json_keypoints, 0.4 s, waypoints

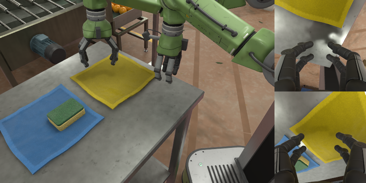R 614 -225 923, 8 11 -99, -98 -15 -10, 76, tips 18 -46 147, 18 46 147, -18 46 147, -18 -46 147. L 384 -129 917, 2 4 -100, -49 -87 -5, 34, tips 18 25 147, 18 -25 147, -18 -25 147, -18 25 147. Camera 511 403 1358, -3 -72 -69, -100 7 -2
{"right": {"points": [604.2, -238.4, 1041.9, 661.1, -217.5, 927.6, 566.2, -231.8, 918.4], "thumb": [18.3, -46.2, 146.7], "index": [18.4, 46.1, 146.8], "middle": [-18.4, 45.9, 146.8], "ring": [-18.4, -46.2, 146.6]}, "left": {"points": [380.8, -133.5, 1037.3, 370.5, -152.2, 916.2, 396.9, -105.5, 918.7], "thumb": [18.4, 25.1, 146.6], "index": [18.4, -24.6, 146.6], "middle": [-18.4, -24.6, 146.6], "ring": [-18.4, 24.6, 146.6]}}

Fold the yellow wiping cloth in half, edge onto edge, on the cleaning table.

{"right": {"points": [569.7, -313.3, 1030.1, 618.3, -280.6, 914.9, 535.0, -327.3, 906.4], "thumb": [18.3, -46.5, 146.7], "index": [18.4, 46.3, 147.0], "middle": [-18.4, 46.3, 147.1], "ring": [-18.4, -46.5, 146.8]}, "left": {"points": [404.3, -195.7, 1026.5, 392.0, -210.5, 905.0, 427.2, -169.9, 908.4], "thumb": [18.4, 25.7, 147.0], "index": [18.4, -24.8, 146.8], "middle": [-18.4, -24.8, 146.8], "ring": [-18.4, 24.8, 146.8]}}
